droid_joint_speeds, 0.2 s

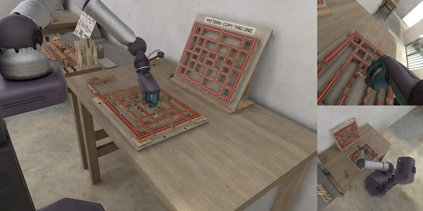R joints -48 69 -53 106 38 35 74, 477 -36 878, 0 13 -99, -3 -99 -13, 9, tips 15 32 124, 24 56 126, 6 57 125, -10 42 56, -22 42 51. Torso joints 782. Base. Camera -10 -769 1377, 51 70 -50, 82 -57 3

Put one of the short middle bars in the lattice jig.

[0.00, 0.00, 0.02, -0.01, 0.00, 0.00, 0.00, 1.00, 0.000, 0.000, 0.000, 0.000, 0.000, 0.000, 0.000, 0.000, 0.000, 0.000, 0.000, 0.000, 0.000, 0.000, 0.000, 0.000, 0.000, 0.000, 0.00]
